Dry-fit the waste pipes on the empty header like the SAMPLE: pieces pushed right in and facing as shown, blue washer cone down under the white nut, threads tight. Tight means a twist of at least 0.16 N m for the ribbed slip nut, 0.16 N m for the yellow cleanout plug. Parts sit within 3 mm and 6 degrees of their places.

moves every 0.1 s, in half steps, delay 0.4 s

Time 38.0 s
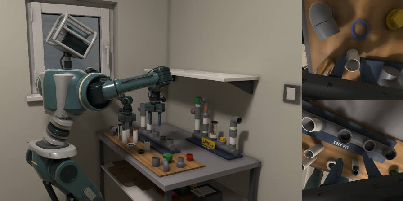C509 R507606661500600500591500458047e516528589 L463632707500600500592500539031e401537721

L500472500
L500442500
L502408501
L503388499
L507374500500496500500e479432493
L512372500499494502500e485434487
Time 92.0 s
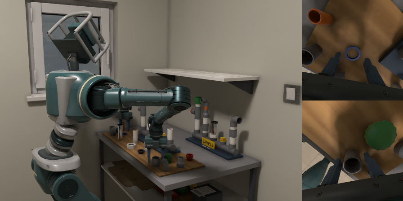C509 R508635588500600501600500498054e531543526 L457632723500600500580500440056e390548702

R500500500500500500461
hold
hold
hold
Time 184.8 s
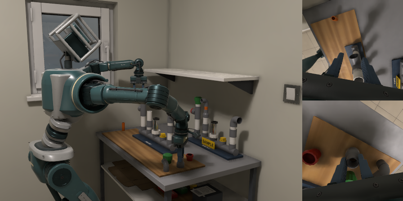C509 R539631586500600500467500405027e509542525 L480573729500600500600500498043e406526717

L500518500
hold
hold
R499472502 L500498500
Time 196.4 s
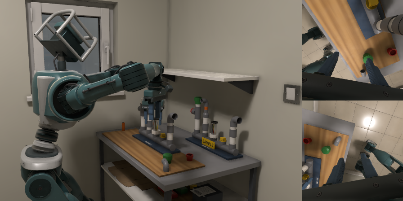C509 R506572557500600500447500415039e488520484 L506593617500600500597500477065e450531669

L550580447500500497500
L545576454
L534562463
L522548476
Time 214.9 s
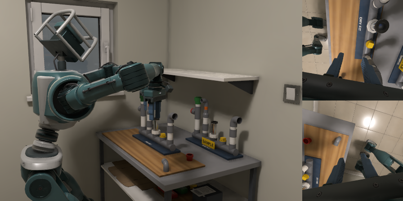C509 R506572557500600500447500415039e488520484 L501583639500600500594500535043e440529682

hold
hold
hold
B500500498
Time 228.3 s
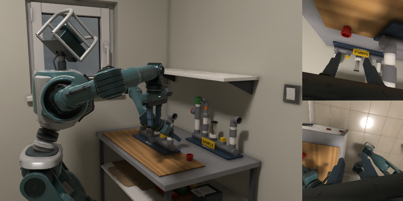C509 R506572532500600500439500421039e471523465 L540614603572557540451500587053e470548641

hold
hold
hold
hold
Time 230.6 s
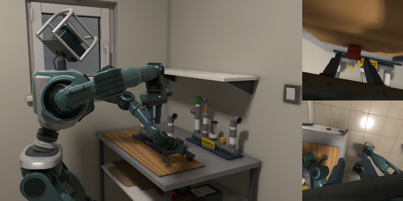C509 R506572532500600500439500421039e471523465 L555632607574553542451500587048e468564630

L500500500500500500490
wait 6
L500500497
hold
hold
hold
L500474500
L500442500
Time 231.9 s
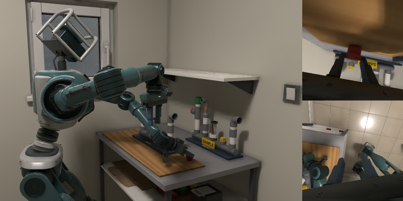C509 R506572532500600500439500421039e471523465 L555632606574553542451500587037e468564629

L501406501
L500386503
Re500500500 L499374504497498500500e505412534
L495372506493494502500
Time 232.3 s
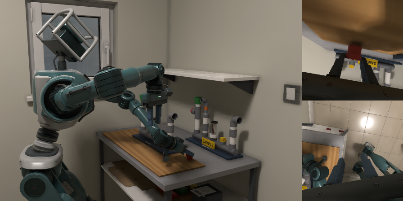C509 R506572532500600500439500421039e471523465 L555626606574553541451500587037e469560632

L491372510489490503500
L485378516485488505500
L479384527481484507500
L469390537478482507500
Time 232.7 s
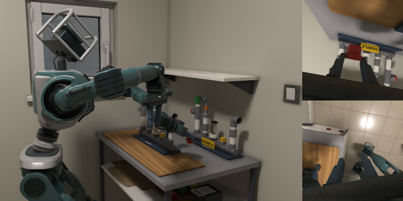C509 R506572532500600500439500421039e471523465 L554601607573554541450502587037e470543639

L459404552475482507500
L447420565475482507500e463452577
L435446578474480508500e454466590
L428470586471478509500e448480593
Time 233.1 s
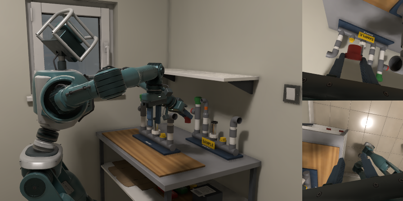C509 R506572532500600500439500421039e471523465 L550579611568562541442509581037e468532646

L425482592471476509500
L423484592469476510500
L424484590469476510500
L427486590469476510500
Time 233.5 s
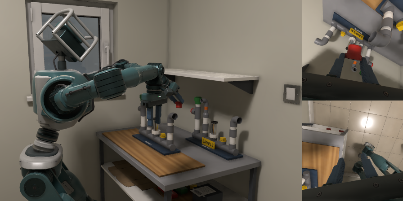C509 R506572532500600500439500421039e471523465 L536563627558573536430522568037e457521667

L431486591467476510500
L433484593467474510500
L434484594467474510500
L437484594467476510500
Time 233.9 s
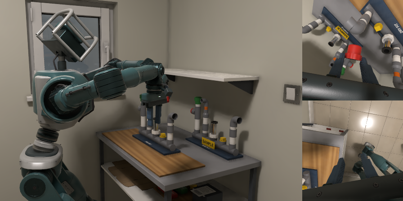C509 R506572532500600500439500421039e471523465 L523560644549582528420530552037e447522682

L443482594467476510500e424514539
L444482595468476512500
L447480595469476510500
L450480597468476509500
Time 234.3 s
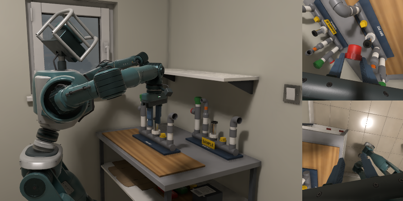C509 R506572532500600500439500421039e471523465 L507556666538592513410534526037e425527699

L453478600468476509500
L456478600469476510500
L460478601472478510500
L461480603472478510500
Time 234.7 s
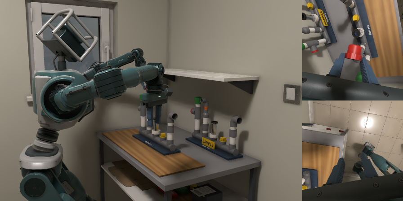C509 R506572532500600500439500421039e471523465 L496551686531595496405531502037e412530704

L460496601472478507500
L461518597474478508500
L467556581475480507500
L476588562476482508500
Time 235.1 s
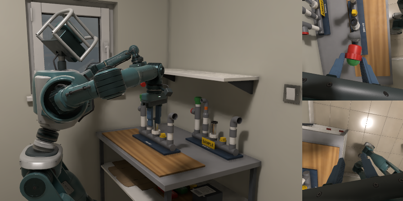C509 R506572532500600500439500421039e471523465 L487547708526594479404522480037e408531705

L484610542478482507500
L490616526481484507500e492532506
L494620516482486505500e493532505
L496618510485486505500
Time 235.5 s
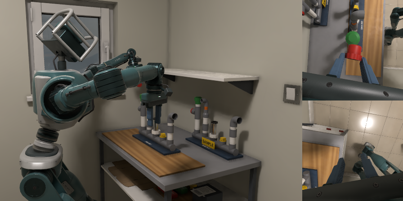C509 R506572532500600500439500421039e471523465 L480557725525590465408511464037e407534706

L496604504490492502500
L497582503496496502500
L499546501
hold
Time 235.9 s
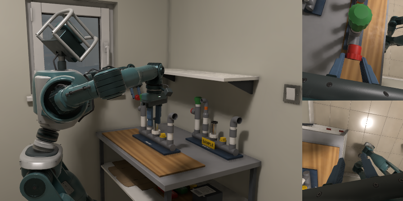C509 R506572532500600500439500421039e471523465 L479582729525586455412501453037e406542707

hold
hold
hold
L508500491
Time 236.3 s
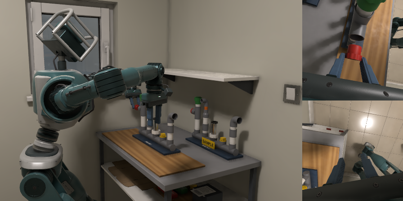C509 R506572532500600500439500421039e471523465 L478594730526585454413500451037e406545707

L515500481499502499500
L518500474
L517498472
L514498475
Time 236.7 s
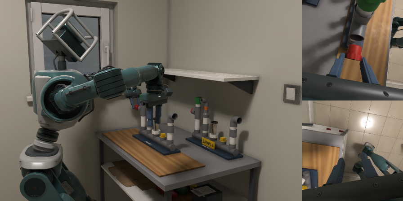C509 R506572532500600500439500421039e471523465 L479593729526585454413500451037e406545707

L509498481
L504500490
hold
L500500500
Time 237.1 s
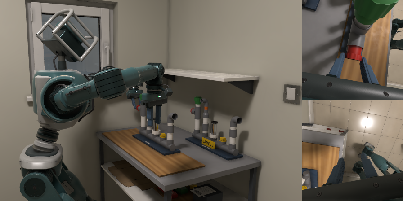C509 R506572532500600500439500421039e471523465 L482593724526585453412500452037e406546707

hold
L501500499
L504500493
L508500488
L508500485
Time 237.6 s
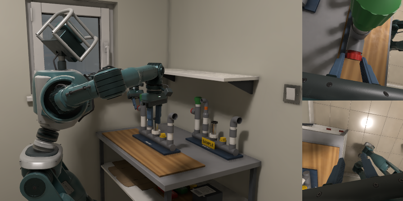C509 R506572532500600500439500421039e471523465 L483593722526584453412500452037e405546707

L508500485
L507502490
hold
hold
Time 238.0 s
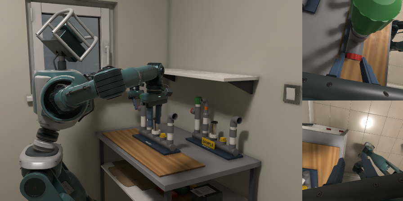C509 R506572532500600500439500421039e471523465 L484593720526585453412500452037e405546707

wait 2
L501504499
L499504501
L499504504
L497502506
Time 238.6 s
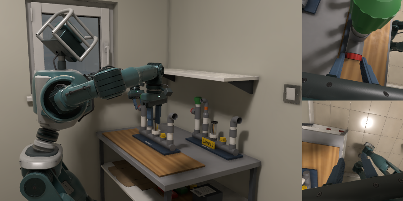C509 R505572532500600500439500421039e471523465 L484593720526585454412500452037e405545707

hold
hold
hold
L500502500500500500512
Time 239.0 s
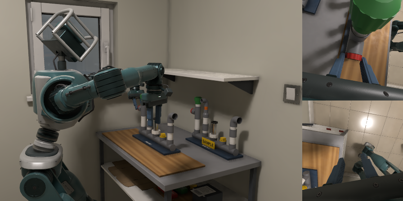C509 R506572532500600500439500421039e471523465 L484593721526584453412500452037e406546707

hold
hold
hold
L496486507
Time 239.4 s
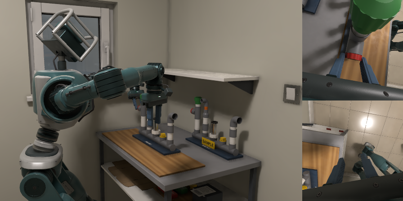C509 R506572532500600500439500421039e471523465 L484593721526584453412500452040e406546707

L488462519
L480436528509500505500
L473416533523500513500
L470404530535500518500
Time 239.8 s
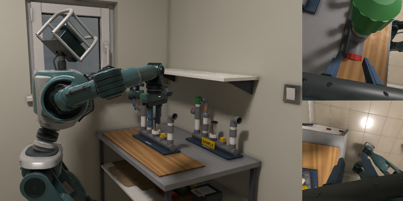C509 R506572532500600500439500421039e471523465 L484593721525584453412500452049e406546707

L470402524541500523500
L470402516544500526500
L472400504542500525500e505454491
L474408496536500519500
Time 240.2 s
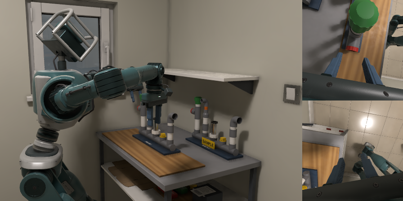C509 R506572532500600500439500421039e471523465 L478576728519592466412500452049e405540707

L481424491523500513500e505460491
L488450492512500508500e504466493
Le498480496
L499496499
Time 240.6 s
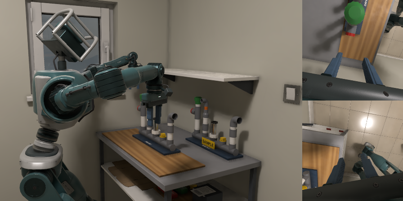C509 R506572532500600500439500421039e471523465 L472555729504600495413501452049e406531706

hold
hold
hold
hold
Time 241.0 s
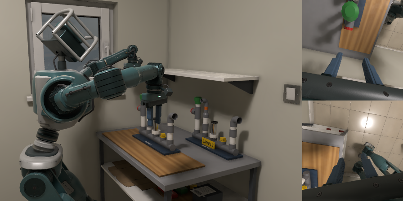C509 R506572532500600500439500421039e471523465 L471549728500600500413500451049e406526705

hold
hold
hold
hold
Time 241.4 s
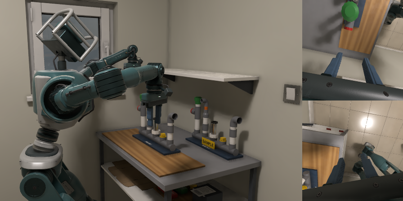C509 R506572532500600500439500421039e471523465 L471549728500600500413500452049e406526705

hold
hold
hold
hold
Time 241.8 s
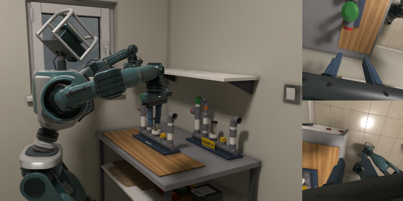C509 R506572532500600500439500421039e471523465 L471549728500600500413500452049e406526705

done
